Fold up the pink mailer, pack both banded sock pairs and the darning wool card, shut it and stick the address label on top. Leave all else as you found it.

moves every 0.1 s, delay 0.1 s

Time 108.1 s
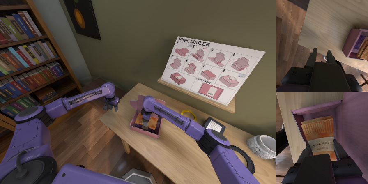C544 R516669340500600499533501594070e579610284 L453655357500600500594500467035e392590301

R502536504e490512495
R501529502e492510496
R501521501
R501514500
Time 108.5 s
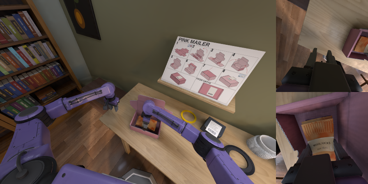C544 R517681342500600499533501594070e575614282 L453655357500600500594500467035e392590301

R500508500
R500504500500500500524
R500501500
hold
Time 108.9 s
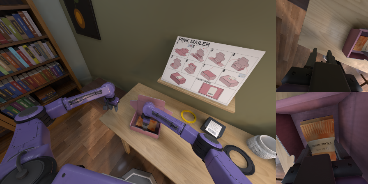C544 R517685342500600500533500594088e574615282 L453655357500600500594500467035e392590301

hold
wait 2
R500489500
R500477499
R499466498e510490504
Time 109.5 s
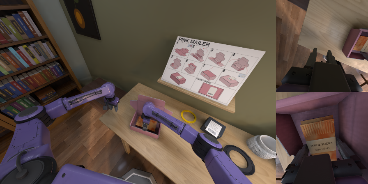C544 R517684342500600500533501594094e574615282 L453655357500600500594500467035e392590301

R499461496e511489504
R498458494e511488504
R501458492500500500497e514487504
R519466485500501500500e529490496
